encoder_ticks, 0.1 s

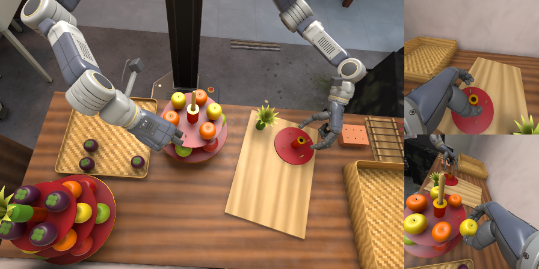R joints 13 79 -69 51 97 -73 -30, 593 16 229, -19 8 -98, 40 91 0, 37, tips 14 20 124, 24 72 125, 6 72 125, -10 42 56, -22 41 51. L joints 85 48 -62 69 80 -58 1, 516 484 116, 27 -56 -79, -90 -43 0, 65, tips 15 -7 125, 24 -87 125, 7 -86 126, -10 -40 66, -22 -39 60. Torso joints 616. Base. Camera 820 94 809, -37 3 -93, -6 100 6
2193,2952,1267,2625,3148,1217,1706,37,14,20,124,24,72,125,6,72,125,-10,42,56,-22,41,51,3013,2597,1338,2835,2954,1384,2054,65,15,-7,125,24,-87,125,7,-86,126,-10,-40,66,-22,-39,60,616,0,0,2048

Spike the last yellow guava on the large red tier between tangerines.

2141,2973,1266,2615,3158,1218,1719,23,16,42,118,23,59,122,5,61,121,-10,43,55,-21,41,51,3014,2598,1338,2837,2953,1384,2056,65,15,-7,125,24,-87,125,7,-87,126,-10,-40,66,-21,-39,60,616,0,0,2048
